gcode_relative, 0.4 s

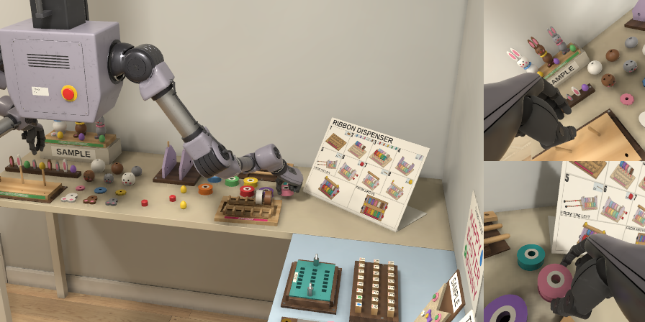R 446 -599 840, 29 15 -95, 47 -88 0, 30, tips 12 14 124, 23 76 125, 5 44 69, -11 40 61, -27 38 56. L 313 323 975, 0 0 -100, -100 0 0, 20, tips 15 -30 125, 22 -65 126, 5 -64 125, -11 -40 67, -27 -37 59. Base. Camera -1583 -865 1849, 90 19 -40, 21 -98 0

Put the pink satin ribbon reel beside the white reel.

T1 G91 G1 X-13.1 Y19.3 Z25.5 A-11.1 B6.5 C7.8 S15.5
T1 M100 (thumb) 1.1 0.9 -1.0
T1 M100 (index) 0.0 -0.2 -1.0
T1 M100 (middle) 0.0 0.1 -4.4
T1 M100 (ring) -0.1 1.0 -2.5
T1 M100 (little) 0.0 1.0 -2.7
T2 G91 G1 X0.0 Y0.0 Z0.0 A0.0 B0.0 C0.0 S20.2
